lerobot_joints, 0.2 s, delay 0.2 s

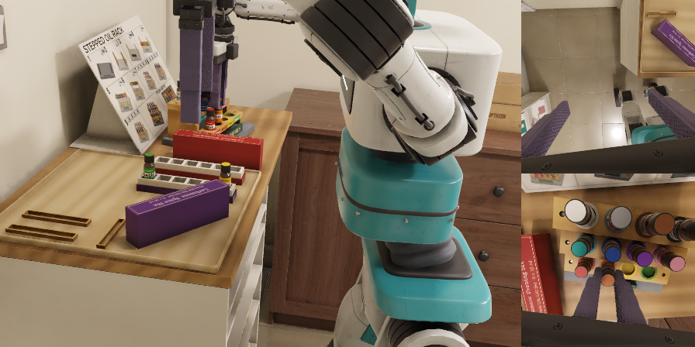R joints 90 82 -87 88 -91 92 25, 413 -536 110, 1 -1 -100, -32 -95 0, 20. L joints 140 48 -102 101 -53 108 -125, 370 239 368, 0 0 -100, 0 -100 0, 128. Torso joints 380. Base. Camera 267 1065 631, 1 -91 -41, -100 -4 6
{"right_j1.pos": 89.9, "right_j2.pos": 82.5, "right_j3.pos": -87.3, "right_j4.pos": 88.4, "right_j5.pos": -90.5, "right_j6.pos": 92.2, "right_j7.pos": 24.8, "right_grip.pos": 16, "left_j1.pos": 139.7, "left_j2.pos": 48.3, "left_j3.pos": -102.3, "left_j4.pos": 100.7, "left_j5.pos": -52.6, "left_j6.pos": 108.5, "left_j7.pos": -124.9, "left_grip.pos": 100, "t1.pos": 379.8, "forward.pos": 0.0, "left.pos": 0.0, "turn_left.pos": 0.0}

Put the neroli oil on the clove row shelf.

{"right_j1.pos": 88.8, "right_j2.pos": 82.5, "right_j3.pos": -87.7, "right_j4.pos": 88.5, "right_j5.pos": -90.6, "right_j6.pos": 90.5, "right_j7.pos": 24.9, "right_grip.pos": 7, "left_j1.pos": 139.8, "left_j2.pos": 48.4, "left_j3.pos": -102.3, "left_j4.pos": 100.8, "left_j5.pos": -52.6, "left_j6.pos": 108.5, "left_j7.pos": -124.9, "left_grip.pos": 100, "t1.pos": 379.8, "forward.pos": 0.0, "left.pos": 0.0, "turn_left.pos": 0.0}
